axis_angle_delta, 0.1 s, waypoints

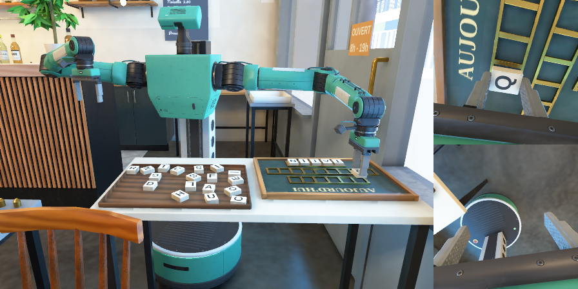R 387 -298 255, 0 0 -100, -18 -98 0, 110. L 422 756 57, 1 0 -100, -97 -24 -1, 43. Base. Camera 1423 530 429, -92 -25 -30, -26 97 -1

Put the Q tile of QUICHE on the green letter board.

right position: 0.0 0.0 0.0; rotation: -0.44 0.56 0.70 0.5
left position: -0.1 0.6 -0.3; rotation: 0.44 -0.01 -0.90 0.8; gripper: 3.5
base: 0.0 0.0 0.0
